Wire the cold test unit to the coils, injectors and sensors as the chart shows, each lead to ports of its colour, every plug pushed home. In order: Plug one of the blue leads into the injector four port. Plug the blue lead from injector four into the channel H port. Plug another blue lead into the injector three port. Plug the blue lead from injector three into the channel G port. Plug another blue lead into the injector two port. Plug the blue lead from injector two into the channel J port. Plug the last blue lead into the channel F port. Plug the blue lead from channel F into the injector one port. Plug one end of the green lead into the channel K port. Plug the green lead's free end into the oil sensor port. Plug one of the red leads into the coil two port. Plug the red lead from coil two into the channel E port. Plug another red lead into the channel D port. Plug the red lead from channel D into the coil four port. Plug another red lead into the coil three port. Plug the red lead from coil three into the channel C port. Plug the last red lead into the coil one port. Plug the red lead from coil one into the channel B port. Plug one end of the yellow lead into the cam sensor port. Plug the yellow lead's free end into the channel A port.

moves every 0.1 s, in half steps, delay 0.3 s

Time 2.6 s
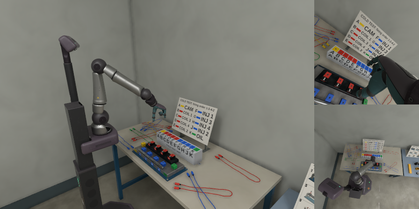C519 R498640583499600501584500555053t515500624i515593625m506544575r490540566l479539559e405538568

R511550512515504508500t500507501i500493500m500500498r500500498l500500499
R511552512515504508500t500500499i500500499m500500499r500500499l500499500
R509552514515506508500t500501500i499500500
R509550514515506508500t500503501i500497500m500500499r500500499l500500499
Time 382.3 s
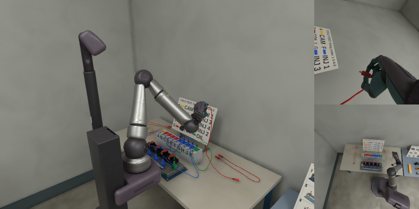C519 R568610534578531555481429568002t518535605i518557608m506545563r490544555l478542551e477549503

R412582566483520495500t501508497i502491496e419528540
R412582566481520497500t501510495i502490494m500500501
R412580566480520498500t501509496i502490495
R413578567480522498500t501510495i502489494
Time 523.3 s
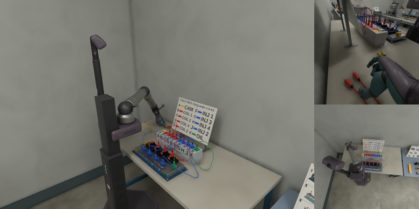C519 R511715713553585494489500401045t513505621i515588622m506543574r490540566l479539560e465614682

R536516465487498502500
R532522470490500502500
R522522485493500502500
R514520496
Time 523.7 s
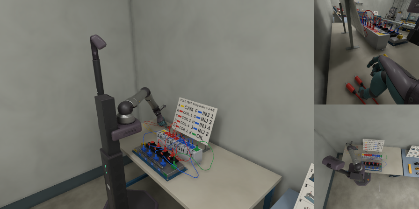C519 R516717709552584489489493401045t513505621i515588622m506543574r490540566l479539560e468617682

R508514512
R506508524
R505502534
R502500537
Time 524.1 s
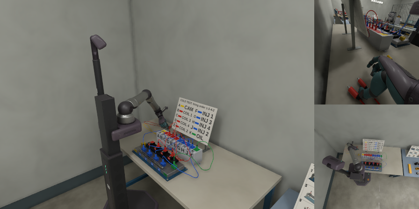C519 R519720708552585486489490401045t513505621i515588622m506543574r490540566l479539560e469623682

R503498532
R501498523t502502498i500496494
R502498507t502510491i501488485
R498496493t502512486i501489487
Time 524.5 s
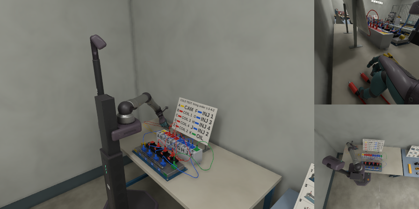C519 R520720714552585486489490401045t514505621i515588622m506543574r490540566l479539560e468630682

R498498485t501510488i501491492
R499498483t501508494i501491499
R499500486i501495500
R500502492503500500500i501495500
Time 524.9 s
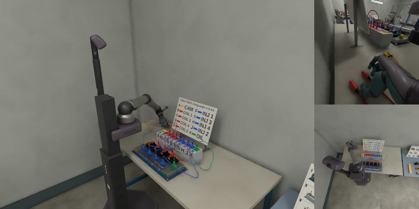C519 R520720714552584486490490401026t516518608i516575608m506543574r490540566l479539560e468631682

R500504494504500498500
R501506496507500498500t500501500i500498500
R503508494507500498500t501503500
R504510493508500500500t501504500
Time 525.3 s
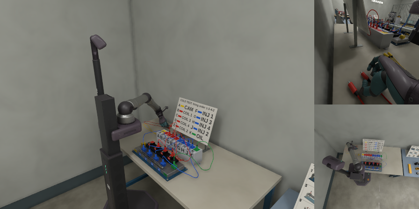C519 R520721713552584487490491401017t517523607i518567608m506543574r490540566l479539560e468629682

R505510494508500500500t500501499i500498499
R505510494510500501500t500503498i501495498m500500498r500500498l500500498
R504512496508500500500t500500499i500499500m500501500r499500500l500500499
R504514496508500500500t500503500i500498500m500500499r500500499l500500499
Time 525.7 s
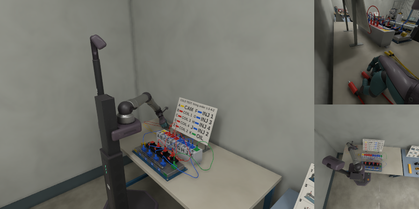C519 R521723712553585490490495401014t517526606i517567608m506543574r490540566l479539560e469627682

R503514494t500500501i499503501m500500501r500500501l500500501
R501512496m500500501r500500501
hold
R500504497
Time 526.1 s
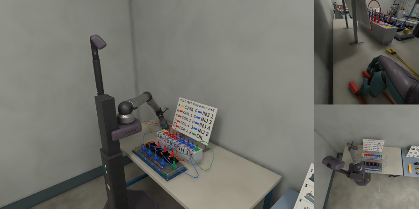C519 R521725712553585494490500401011t517528606i518565607m506543573r490540565l479539559e470626681

Rt500504500i500495500
hold
hold
Rt500502500i501496500
Ri501496501
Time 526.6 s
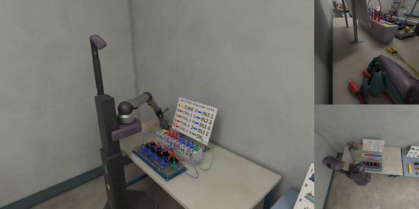C519 R521726712553585494489500401009t518529606i518564607m506544574r490540566l479539559e470627681

Rt499498500i500500501
Rt500505498i501495497m500500499r500500499l500500499
Rt501512494i502489493m500500497r500500497l501500497
R500500497t502517492i503485491
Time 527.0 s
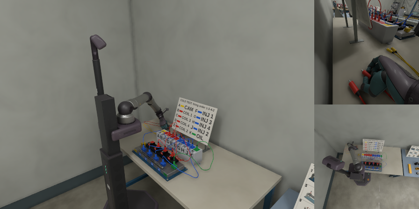C519 R521726712553585494489500401005t518532606i519560608m506544574r490540566l479539559e470627681

R500496497t502517492i503484491m500500497r500500497l501501497
R500490497m500500497r500500497
R500478497t502516492i504484490m500500497l500500498
R500464497t502512494i503487492m500500497r500500497l500500498
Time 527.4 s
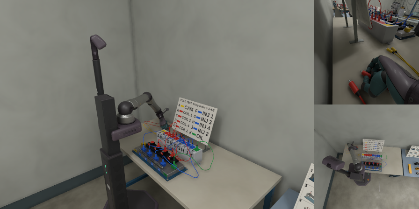C519 R522726712553585494490500401001t518535604i518558606m506544571r490540563l479539557e470627681

R498454496t501507497i502491495m500500497l500500498
R500448497t501505498i502492496m500500497r500501497l500501498
R500456497t501506498m500500497l500501498e493462499
R499464499m500500497r500501498l500501498
